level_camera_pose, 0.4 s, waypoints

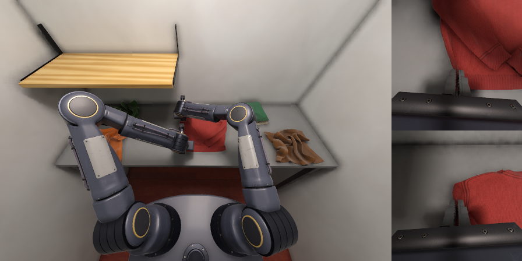R -84 649 622, -6 84 54, 99 0 10, 5. L -61 651 390, 4 89 45, 100 0 -9, 4. Base. Head 0 52. Camera 1468, 0 79 61, 100 0 0
R479662405494584554599500510005 L485663347504589545600500491004 B500500500 E500500

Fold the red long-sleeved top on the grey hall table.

R480660405489583554599506510007 L486661347499589545599505491006 E501499
